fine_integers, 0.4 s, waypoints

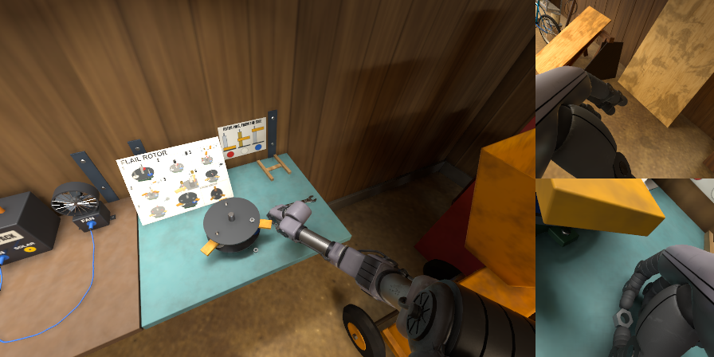R 465 -567 -2, 0 0 -100, 92 -39 0, 9, tips 15 29 109, 22 62 109, 5 44 74, -11 40 66, -27 38 59. L 538 459 522, 71 41 -57, 50 -87 0, 96, tips 15 12 123, 26 -105 124, 5 -106 125, -16 -106 122, -40 -102 103. Base. Head -58 45. Camera 203 -69 854, 37 -60 -71, -85 -53 0
46505,-56727,-174,-26164,-17352,28,875,1533,2923,10862,2226,6221,10944,500,4375,7398,-1132,4028,6599,-2707,3772,5913,53801,45949,52158,-25031,-6704,-13059,9600,1502,1200,12308,2592,-10545,12443,500,-10621,12530,-1612,-10635,12168,-3973,-10203,10318,0,0,0,-10157,7842

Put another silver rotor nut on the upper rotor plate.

46492,-56749,-207,-26226,-17330,-40,264,1531,3249,10864,2126,5713,10944,500,4313,7257,-1153,4025,6548,-2747,3823,5891,53781,45963,52211,-25031,-6704,-13059,9600,1500,1195,12310,2592,-10540,12445,500,-10616,12531,-1612,-10634,12168,-3972,-10201,10319,10,-10,0,-10151,7843
